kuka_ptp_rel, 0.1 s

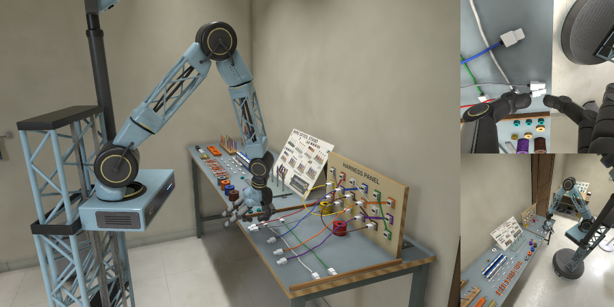R joints -19 38 5 127 -142 -20 -30, 489 255 49, -11 23 -97, -96 -28 5, 20, tips 0 -22 158, 30 125 157, 0 20 160, -30 125 157. Torso joints 565. Base. Camera 555 -997 719, -12 95 -29, 99 11 -4

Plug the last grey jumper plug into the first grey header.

PTP_REL {A1 -0.32, A2 1.46, A3 -0.18, A4 -0.67, A5 0.85, A6 0.41, A7 -1.93}
GRIP(19.5)
